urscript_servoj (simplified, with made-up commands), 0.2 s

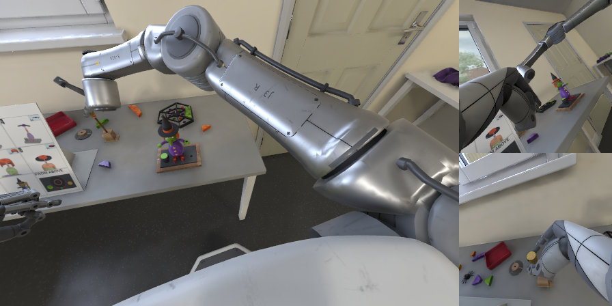R joints 107 0 -110 44 -104 26 -51, 752 315 161, 19 74 -64, 95 -30 -5, 19, tips 14 26 134, 16 76 135, 7 47 81, -11 43 71. L joints -37 110 -7 114 -131 -55 -150, 402 354 142, 47 -62 -62, -43 45 -78, 0, tips 23 -48 87, 19 -52 134, 7 -47 80, -11 -44 71. Torso joints 623. Base. Camera 125 -19 553, 57 -19 -80, -31 -95 0
right: servoj([1.8620, 0.0078, -1.9200, 0.7606, -1.8103, 0.4578, -0.8846])
right: rq_move(207)
right: set_thumb([0.014, 0.026, 0.134])
right: set_index([0.016, 0.076, 0.135])
right: set_middle([0.007, 0.047, 0.081])
right: set_ring([-0.011, 0.043, 0.071])
left: servoj([-0.6403, 1.9148, -0.1304, 1.9860, -2.2793, -0.9561, -2.6137])
left: rq_move(255)
left: set_thumb([0.023, -0.048, 0.087])
left: set_index([0.019, -0.052, 0.134])
left: set_middle([0.007, -0.047, 0.080])
left: set_ring([-0.011, -0.044, 0.071])
set_torso([0.623])
set_base([0.000, 0.000, 0.0000])

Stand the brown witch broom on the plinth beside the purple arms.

right: servoj([1.8622, 0.0077, -1.9204, 0.7610, -1.8111, 0.4577, -0.8832])
right: rq_move(226)
right: set_thumb([0.015, 0.032, 0.134])
right: set_index([0.016, 0.072, 0.135])
right: set_middle([0.007, 0.047, 0.080])
left: set_index([0.018, -0.052, 0.134])
left: set_middle([0.007, -0.047, 0.081])
set_base([0.000, 0.000, -0.0002])
